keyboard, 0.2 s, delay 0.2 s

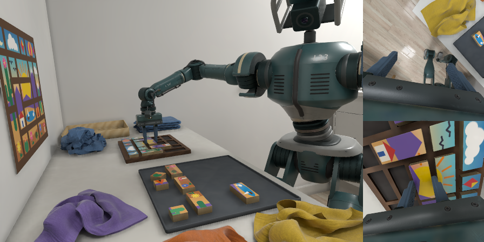R -157 298 1177, 0 100 0, -95 0 -31, 36. L 413 42 500, 0 100 0, -74 0 67, 110. Base. Camera 338, -1 18 98, 100 6 0

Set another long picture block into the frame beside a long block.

R> f1 x5
